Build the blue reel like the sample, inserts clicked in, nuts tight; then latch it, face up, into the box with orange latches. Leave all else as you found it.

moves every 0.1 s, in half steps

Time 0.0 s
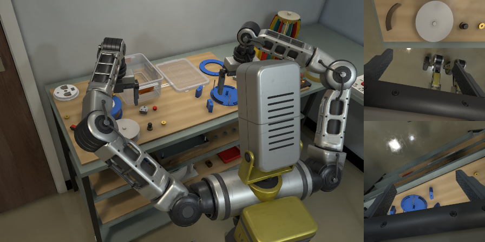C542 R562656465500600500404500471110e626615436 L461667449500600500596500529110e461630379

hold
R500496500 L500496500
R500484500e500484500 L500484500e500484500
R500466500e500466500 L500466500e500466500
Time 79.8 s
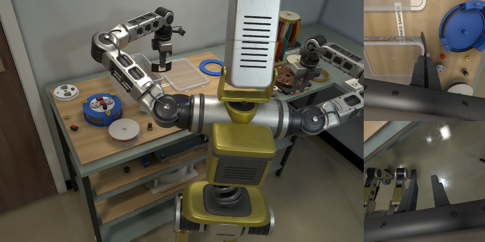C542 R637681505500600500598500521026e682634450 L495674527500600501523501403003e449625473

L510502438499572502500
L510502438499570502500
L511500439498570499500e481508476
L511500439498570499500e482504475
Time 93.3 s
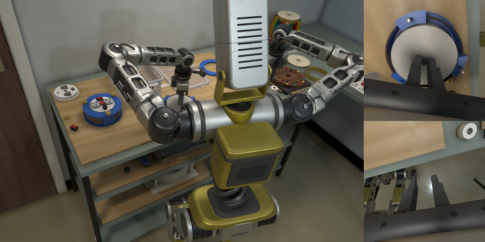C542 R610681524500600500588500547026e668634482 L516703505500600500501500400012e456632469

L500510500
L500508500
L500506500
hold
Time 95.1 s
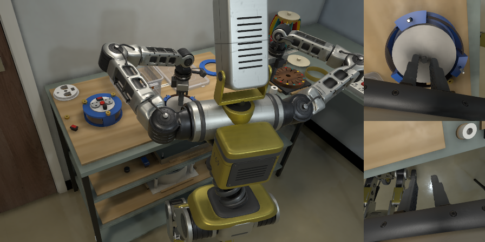C542 R610681524500600500588500547026e668634482 L517702505500600500501500400021e456632469

L500468500
L500478500
hold
L500500500
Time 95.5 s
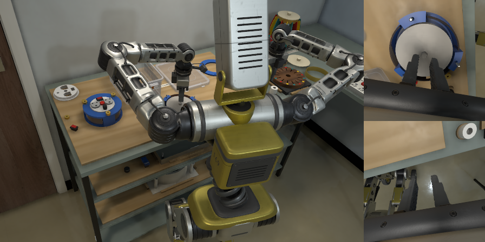C542 R610681524500600500588500547026e668634482 L516698505500600500501500400021e456630468

hold
L500498500500500500540
L500486500500500500540
L497470500500498500540
L486442501502490501540
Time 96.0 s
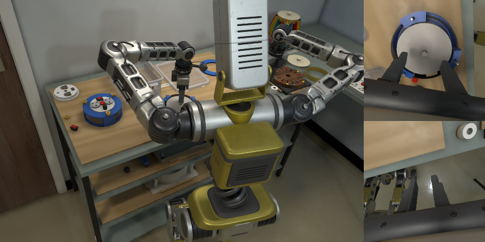C542 R610681524500600500588500547026e668634482 L516695505500600500501500400064e456629467

L468426504502480504540e490460471
L434440510502460507515
L405466518505442509500
L391486519508434509500
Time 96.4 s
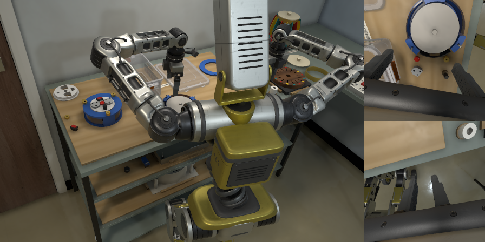C542 R610681524500600500588500547026e668634482 L503683507495600502529503404110e451623459

L390494520508432509500e463496454
L390498520511432509500
L388496519512432510500
L389496518514432509500
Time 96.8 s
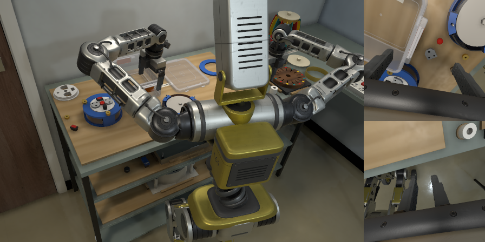C542 R610681524500600500588500547026e668634482 L480682511487599505571513431110e443623450

L391496519514434509500e479504469
L390496520515434507500e483504473
L390496520518434507500e485506477
L389496518518434507500e487508481
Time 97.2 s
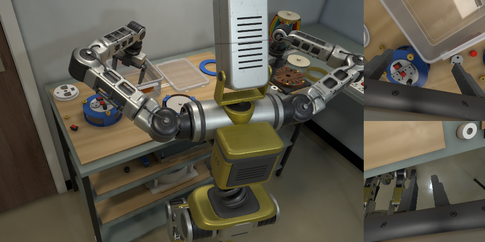C542 R610681524500600500588500547026e668634482 L456681515479598507594522475110e439625444

L391494519521434507500e489508485
L391496519522436505500e490510487
L391496519522436505500e494510495
L388496519525436505500e496510499
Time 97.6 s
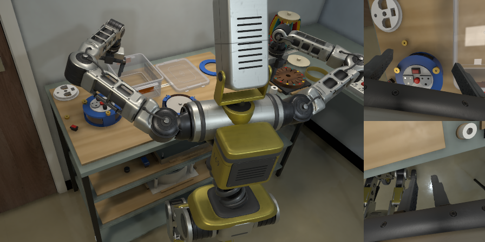C542 R610681524500600500588500547026e668634482 L432680519471595510593525526110e437627442

L390496520527436505500e497510503
L391496519527436505500e500512510
L391496519527438505500e503512518
L393504520529440503500e505516522
